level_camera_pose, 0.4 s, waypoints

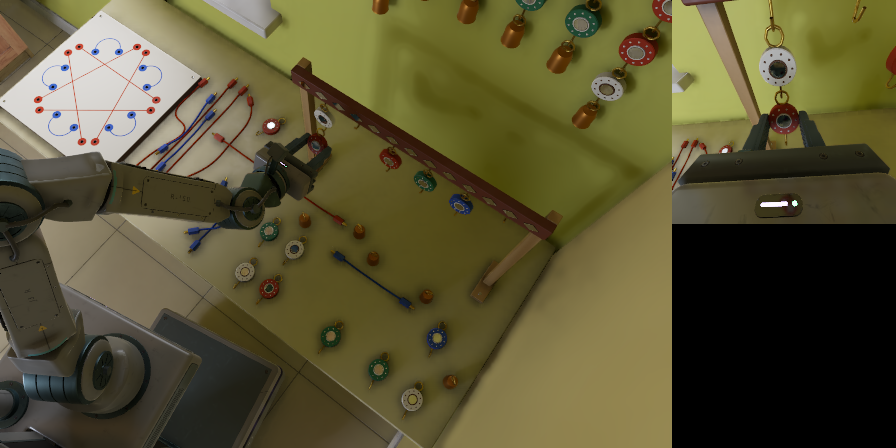R -49 887 502, 55 38 74, 80 0 -60, 41. Base. Camera 1131, -1 93 36, 100 1 0
R488722375555538574580500440041 B500500500

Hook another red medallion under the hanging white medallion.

R491725379559515579580500440037
